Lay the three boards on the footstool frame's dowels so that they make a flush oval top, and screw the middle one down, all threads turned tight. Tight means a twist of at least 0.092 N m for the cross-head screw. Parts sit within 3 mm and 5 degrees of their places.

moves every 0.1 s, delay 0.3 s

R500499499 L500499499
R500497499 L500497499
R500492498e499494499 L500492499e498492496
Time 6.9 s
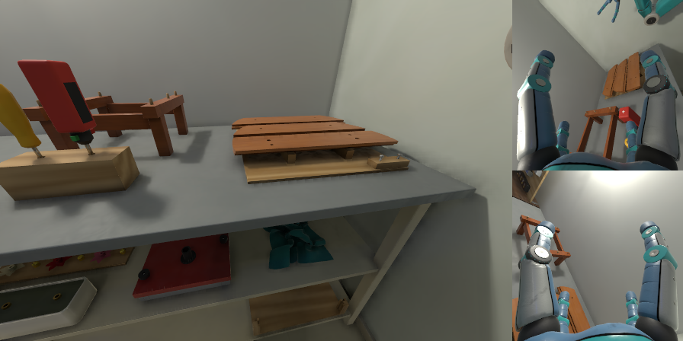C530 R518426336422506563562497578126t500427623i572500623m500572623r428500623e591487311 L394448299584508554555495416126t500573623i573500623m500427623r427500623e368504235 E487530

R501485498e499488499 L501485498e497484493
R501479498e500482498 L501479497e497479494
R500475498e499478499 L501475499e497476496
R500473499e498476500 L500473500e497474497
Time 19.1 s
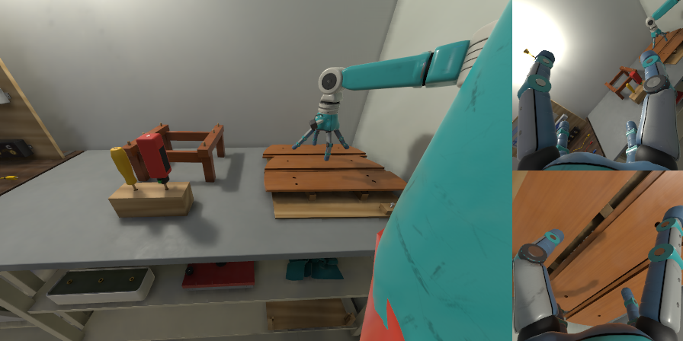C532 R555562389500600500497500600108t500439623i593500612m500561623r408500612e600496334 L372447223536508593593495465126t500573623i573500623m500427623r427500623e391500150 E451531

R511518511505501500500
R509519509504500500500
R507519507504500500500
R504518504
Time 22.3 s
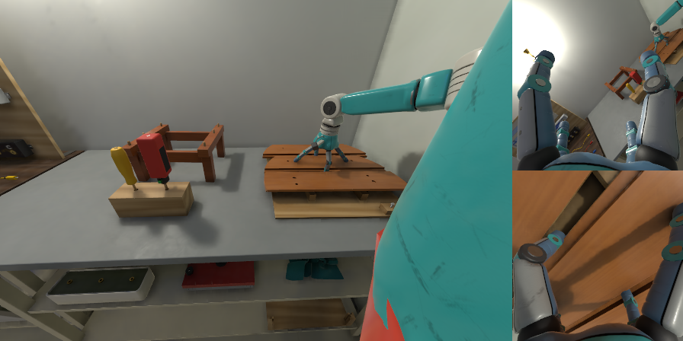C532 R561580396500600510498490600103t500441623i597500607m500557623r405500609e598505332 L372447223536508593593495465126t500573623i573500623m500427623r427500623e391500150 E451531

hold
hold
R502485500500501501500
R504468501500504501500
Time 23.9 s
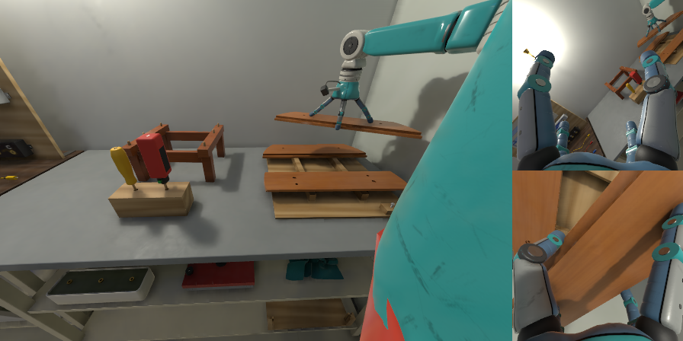C532 R571541403504600508541492591103t500441623i596500608m500557623r407500610e604484335 L372447223536508593593495465126t500573623i573500623m500427623r427500623e391500149 E451531

B502500503
B506500512
B512500526
R498497501 L499500499 B519501539
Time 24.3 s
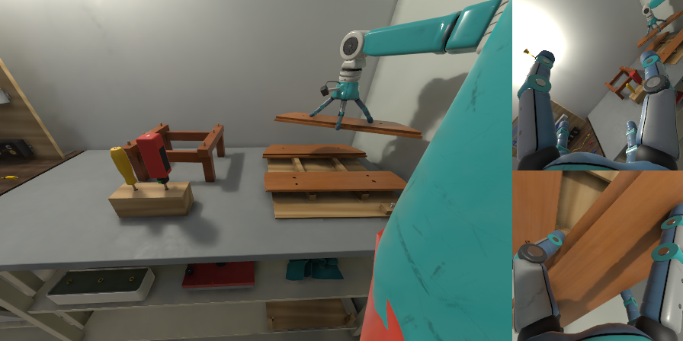C532 R571541403504600508540491591103t500441623i596500609m500557623r407500610e603484335 L372447223536508593593495465126t500573623i573500623m500427623r427500623e390500150 E451531

B524502551
R497498501 L498500499 B529502560
R498498500 L499499499 B532504563
B536506565
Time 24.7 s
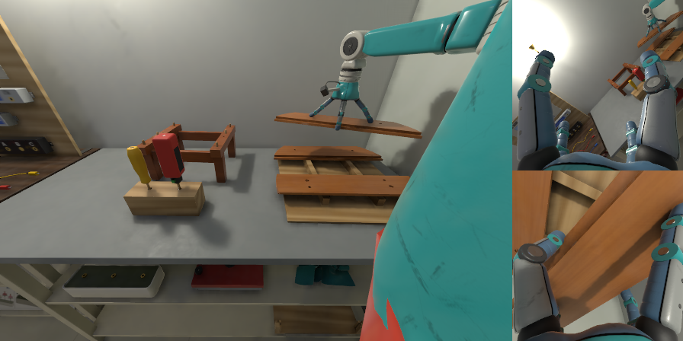C532 R571541403503600508540491591103t500441623i596500609m500557623r406500610e599485338 L373447223536508593593495465126t500573623i573500623m500427623r427500623e391500148 E451531

L499499499 B538507562
B537508557
B535509552
B532511544
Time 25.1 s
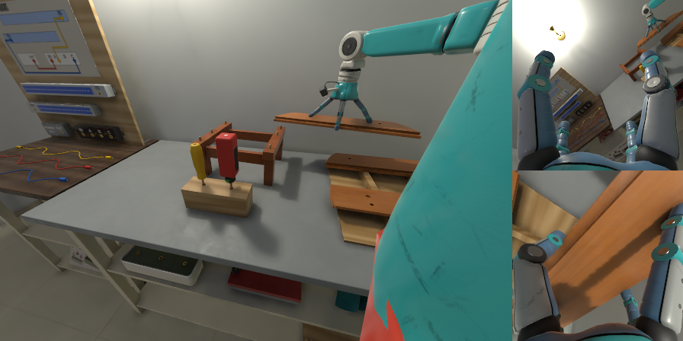C532 R571541403504600508540492591103t500441623i596500609m500557623r407500610e597485339 L373447223536508593593495465126t500573623i573500623m500427623r427500623e391500147 E451531

B527513535
B521514525
R502497498 B516516513
R504497498 L502498500 B509517500
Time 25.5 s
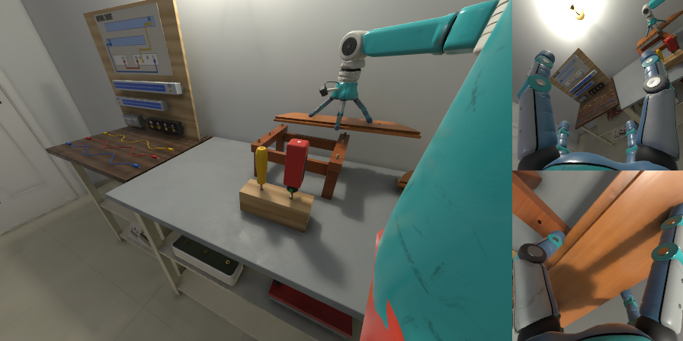C532 R571541403504600507540492591103t500441623i596500609m500557623r407500610e600485338 L372447223536508593593495465126t500573623i573500623m500427623r427500623e391500148 E451531

Re502495499
L503498497
R503497497
hold
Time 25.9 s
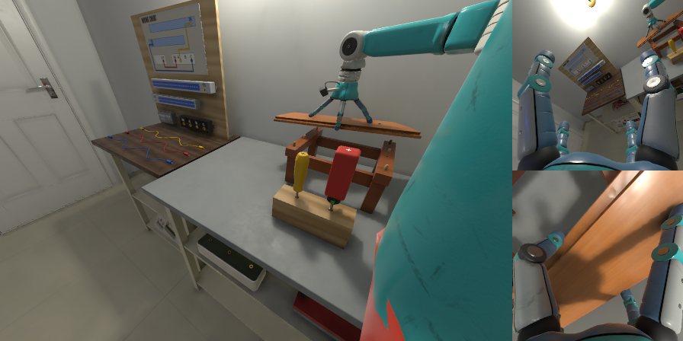C532 R571541403504600508540492591103t500441623i596500609m500557623r407500610e606484333 L372447223536508593593494465126t500573623i573500623m500427623r427500623e390500150 E451531

hold
hold
hold
hold
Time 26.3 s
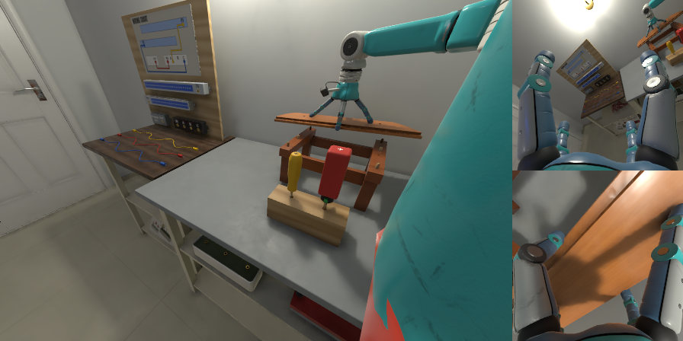C532 R571541403504600508540491591103t500441623i596500609m500557623r407500610e604484335 L372448223536508593593495465126t500573623i573500623m500427623r427500623e391500149 E451531

hold
hold
R510497501500506499500 B500500500
R520498501501512499500
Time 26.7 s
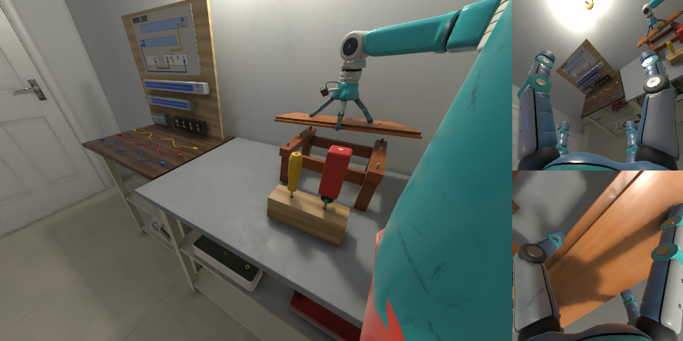C532 R571541403504600508540491591103t500441623i596500609m500557623r407500610e603484335 L372448223536508593593495465126t500573623i573500623m500427623r427500623e391500149 E451531

R520505502501513499500
R518511501501511499500
R509508500 L502498497
hold
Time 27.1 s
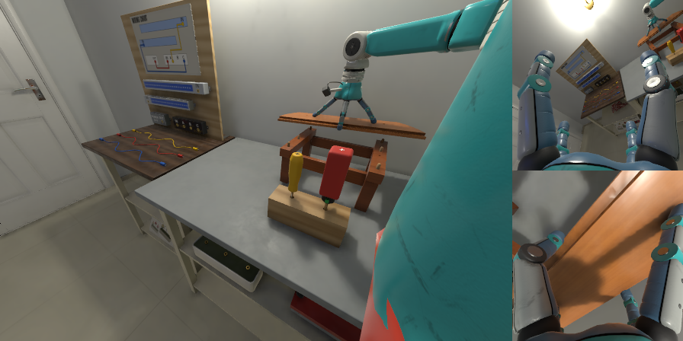C532 R575541403505600508548491587103t500441623i596500609m500557623r407500610e605483334 L372448223536508593593495465126t500573623i573500623m500427623r427500623e391500149 E451531

hold
hold
hold
hold
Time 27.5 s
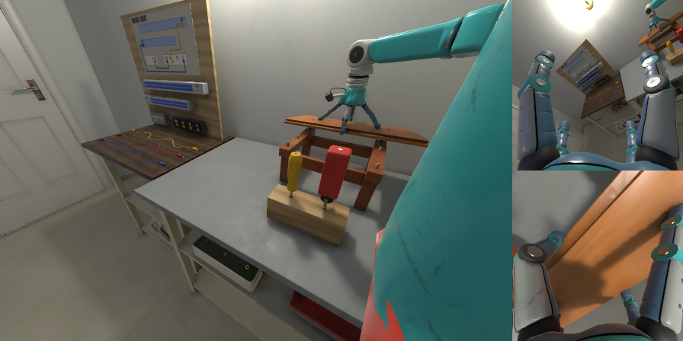C532 R580545404507599508556490582103t500441623i596500609m500557623r407500610e605485333 L372448223536508593593495465126t500573623i573500623m500427623r427500623e391500149 E451531

R499498500 L500499499
R499498501
R500499501500500501500
R501500501
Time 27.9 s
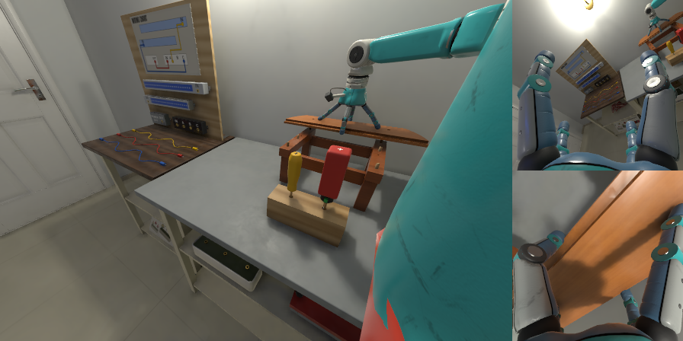C532 R580545404507599508556490582103t500441623i596500609m500557623r407500610e605485334 L372448223536508593593495465126t500573623i573500623m500427623r427500623e391500149 E451531

R500501501 L501499500
R499501501500501500500 L500499500
R499501501
R500502500
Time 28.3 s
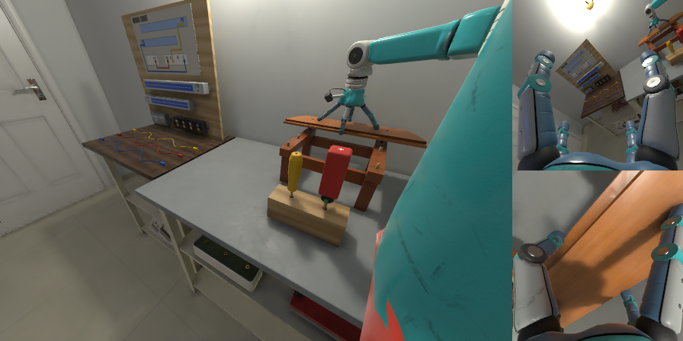C532 R579546405506600508556490582103t500441623i596500609m500557623r407500610e604486334 L372448223536508593593495465126t500573623i573500623m500427623r427500623e391500149 E451531

R500502499
R500501499
R500500499
R500500499
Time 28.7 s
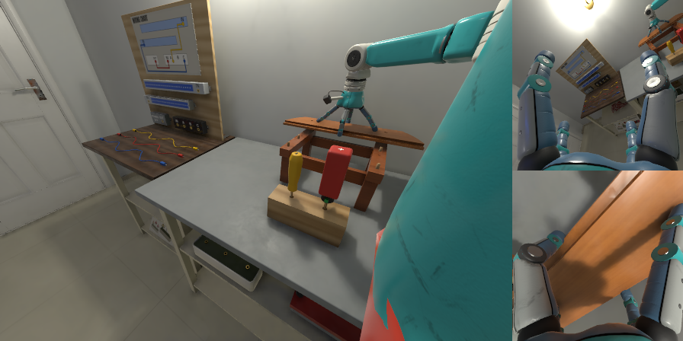C532 R579548406506600507557490582103t500441623i596500609m500557623r407500610e603488334 L372448223536508593593495465126t500573623i573500623m500427623r427500623e391500149 E451531

R501500499
R501500499
R500500499
R500501499
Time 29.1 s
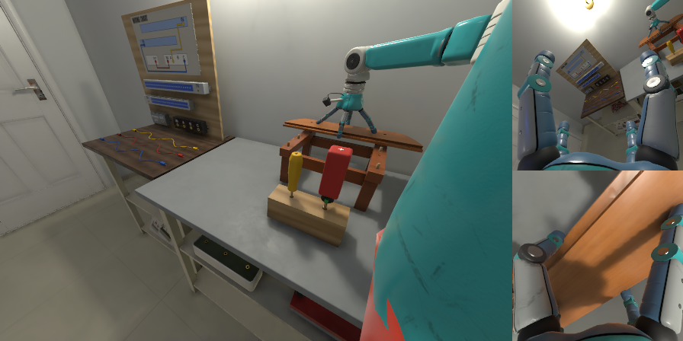C532 R579550405506600508557490582103t500441623i596500609m500557623r407500610e603488334 L372448223536508593593495465126t500573623i573500623m500427623r427500623e391500149 E451531

R500502500
R500503500
R500503499500500501500
R501502499
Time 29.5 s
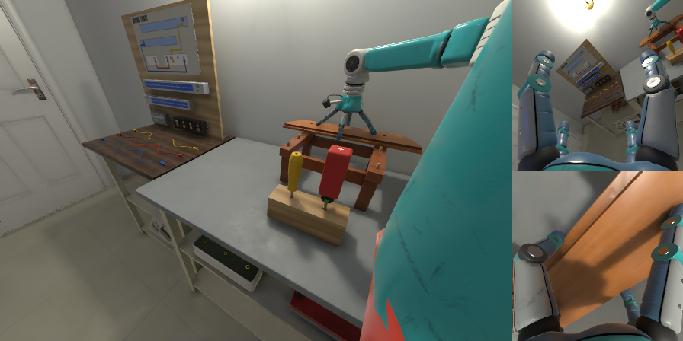C532 R579551405506600508557490582103t500441623i596500609m500557623r407500610e603489334 L372448223536508593593495465126t500573623i573500623m500427623r427500623e391500149 E451531

R501501499500500500500
hold
R500498500
hold
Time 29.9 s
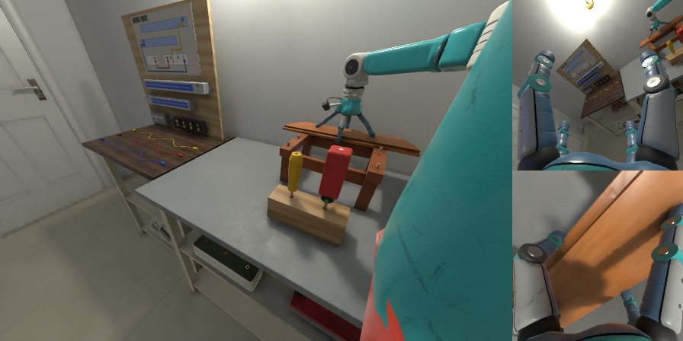C532 R579553406505600507557491582103t500441623i596500609m500557623r406500610e602490334 L372448223536508593593495465126t500573623i573500623m500427623r427500623e391500149 E451531

R501498499
hold
hold
R500498500
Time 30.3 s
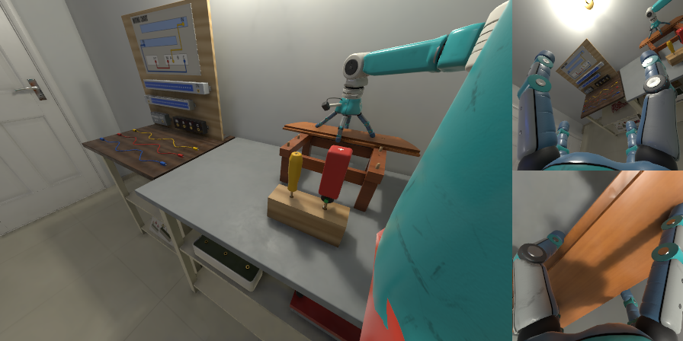C532 R579553406506600507557491582103t500441623i596500609m500557623r406500610e602490334 L372448223536508593593495465126t500573623i573500623m500427623r427500623e391500149 E451531

Rt500529498i499500501m500458493r502500502
R500499499t500514501i500500501m500479500r501500501
Rt500499500i501500500m500500501r500500499
Rt500498500m500502500r501500500
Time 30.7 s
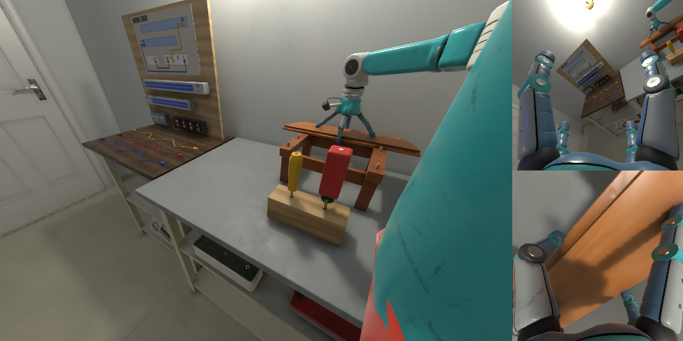C532 R579553406506600507557491582103t500441623i596500609m500557623r406500610e602490335 L372448223536508593593495465126t500573623i573500623m500427623r427500623e391500150 E451531

Rt500497500i499500501m500503500r501500500
Rt500497500i499500501m500503500r501500501
Rt500493500m500507500
Rt500496500m500506500r497500498
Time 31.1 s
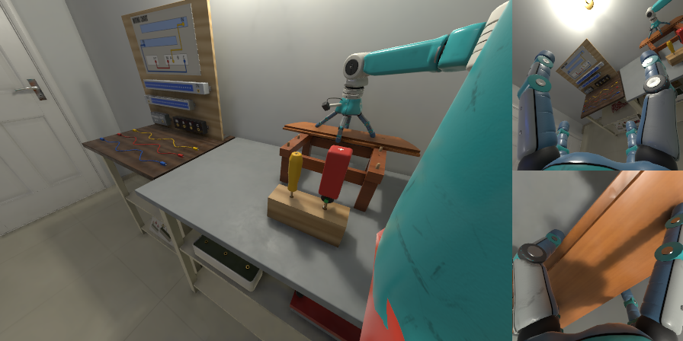C532 R579553406506600507557491582108t500439623i597500608m500560623r406500610e602490334 L372448223536508593593495465126t500573623i573500623m500427623r427500623e391500150 E451531

Ri501500499m500503500r499500500
Rt500501500
Rr499500500
Ri501500499
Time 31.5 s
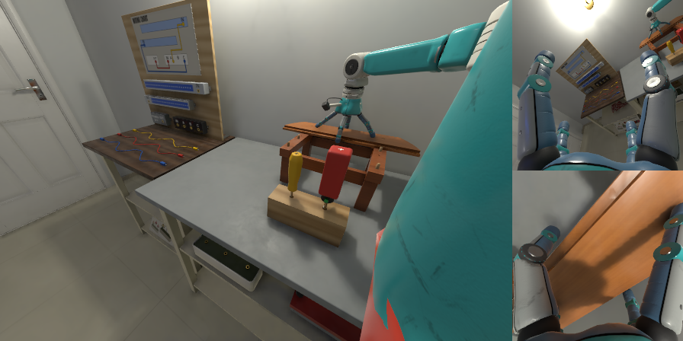C532 R579553405506600507557491582120t500433623i596500608m500566623r405500609e602490334 L372448223536508593593495465126t500573623i573500623m500427623r427500623e391500150 E451531

hold
hold
R501484500
R503468499502499499500
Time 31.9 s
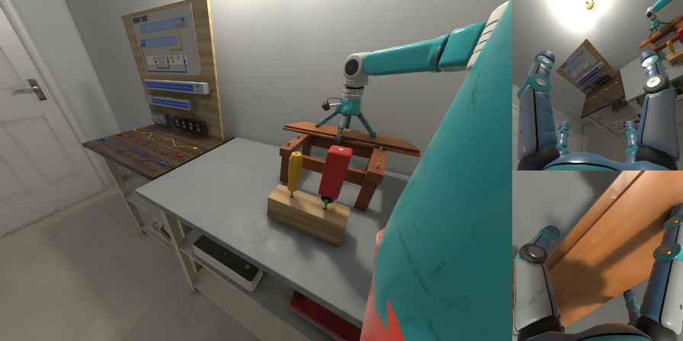C532 R579553405506600507557491582119t500434623i597500608m500566623r404500608e602490334 L372448223536508593593495465126t500573623i573500623m500427623r427500623e391500150 E451531

R506460497510497497500i499500500e520478488
R510460494517495494500e529482477
R514468492521495492500i501500499e530488473
R515478493523494492500i502500498
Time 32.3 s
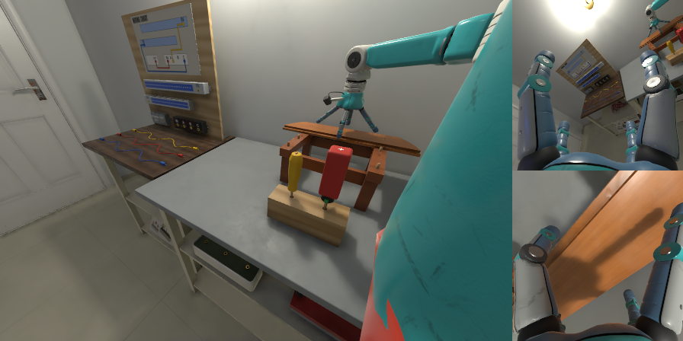C532 R580544405507599511556487582119t500434623i597500608m500566623r404500609e607484332 L372448223536508593593495465126t500573623i573500623m500427623r427500623e391500149 E451531

R514486493523494491500i502500498
R514489493523495490500i503500497
R514491493523495490500
R514493494522495490500i502500498
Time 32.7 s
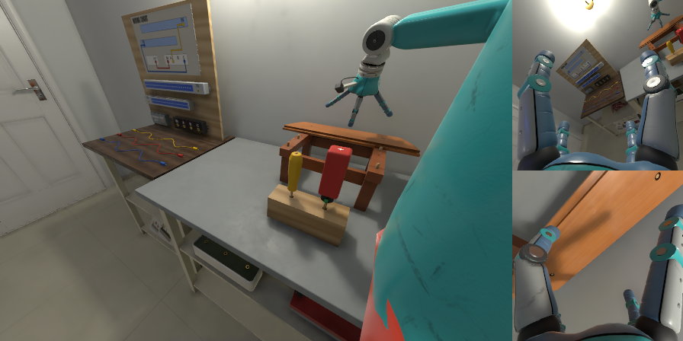C532 R585532403515589543545455577119t500434623i594500610m500566623r404500609e620481319 L372448223536508593593495465126t500573623i573500623m500427623r427500623e391500150 E451531

R513494495519496491500i502500498
R510495496516497492500e508509481
R506497497510498495500i502500498
hold
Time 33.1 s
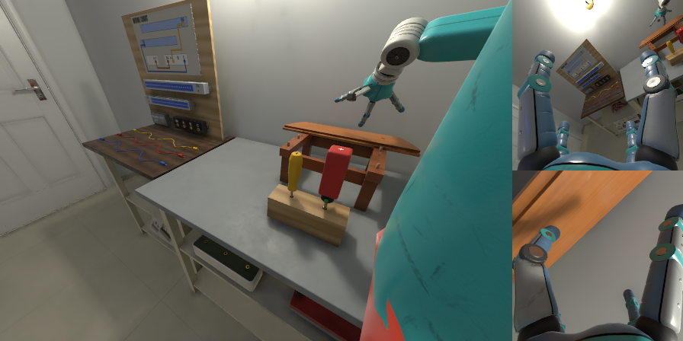C532 R591528401522569569533428562119t500434623i594500611m500566623r404500609e626485309 L372448223536508593593495465126t500573623i573500623m500427623r427500623e391500150 E451531

hold
R500499500i502500498
hold
Ri502500498 B497500492
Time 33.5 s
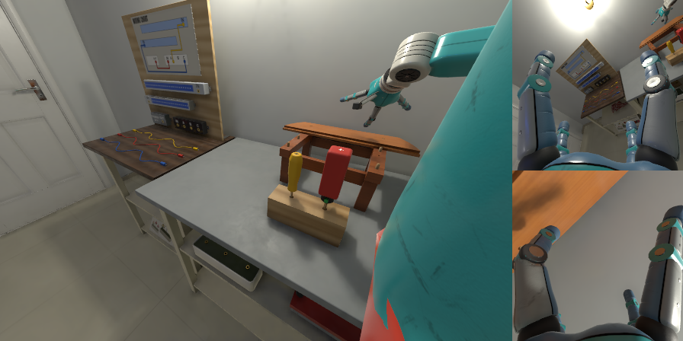C532 R594527400524556579525417550119t500434623i592500612m500566623r404500609e628488304 L372448223536508593593495465126t500573623i573500623m500427623r427500623e391500150 E451531

Ri505500496 B491500478
R503498498 L502498499 B484500461
B479500448
R503499498 L503498499 B475498438
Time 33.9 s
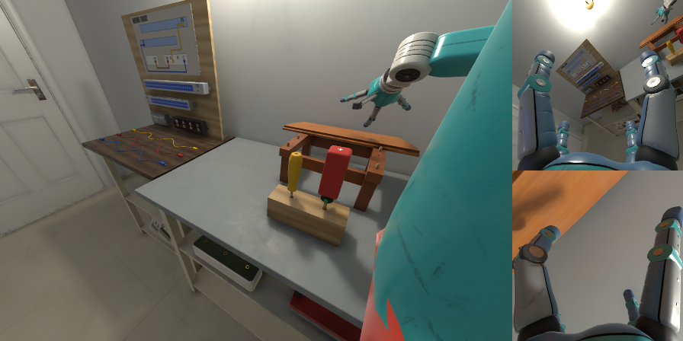C532 R594527400524556579525417551119t500434623i591500613m500566623r404500609e630488301 L372448223536508593593494465126t500573623i573500623m500427623r427500623e391500150 E451531

B473498429
R501499500500501500500 L500499501 B472498423
B474497423
B478496428
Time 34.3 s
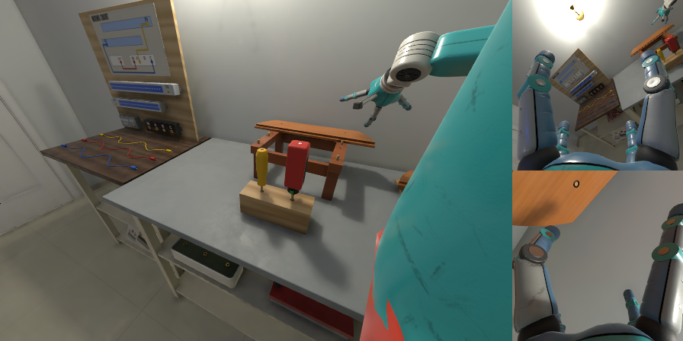C532 R594527400524556579525418551119t500434623i595500609m500566623r404500609e631488299 L372448224536508593593495465126t500573623i573500623m500427623r427500623e390500152 E451531

B483495437
B489495453
R498498500
L498500498
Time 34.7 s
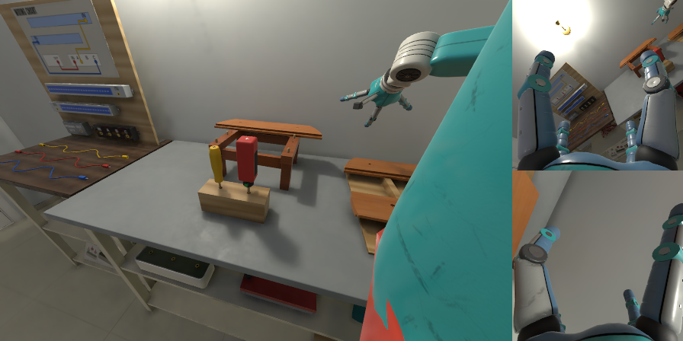C532 R594527400525556579526418550119t500434623i596500609m500566623r404500609e630488301 L372448224536508593593495465126t500573623i573500623m500427623r427500623e390500151 E451531

R497500502
hold
hold
R501498499500499500500 L502498498
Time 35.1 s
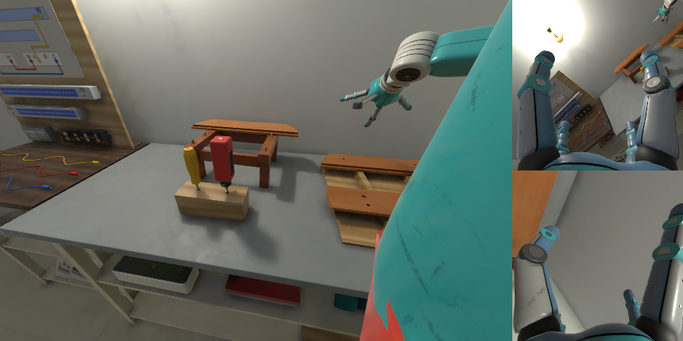C532 R594527400525556579526418550119t500434623i596500609m500566623r404500609e628488303 L372448223536508593593495465126t500573623i573500623m500427623r427500623e391500149 E451531

hold
hold
hold
hold
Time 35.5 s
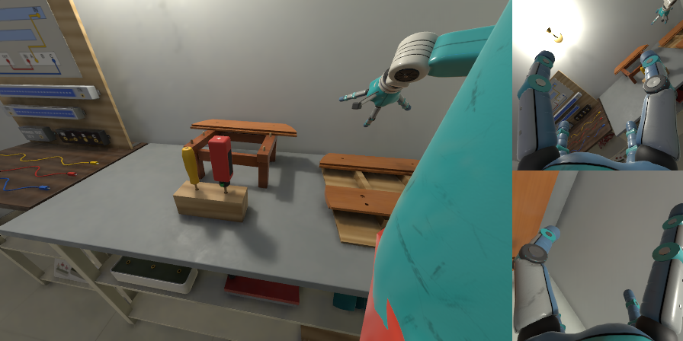C532 R594527401524556579525418551119t500434623i596500609m500566623r404500609e628488304 L372448223536508593593495465126t500573623i573500623m500427623r427500623e391500150 E451531

R505506497493499500500t500501500m500497501 B500500500
R509513495485498501500t500506501i499500500m500491502r501500501
R513519493479498502500t500502500i501500499m500498500r500500499e499492505
R514525493475497503500t500504501i500500499m500493501r501500500e497497507
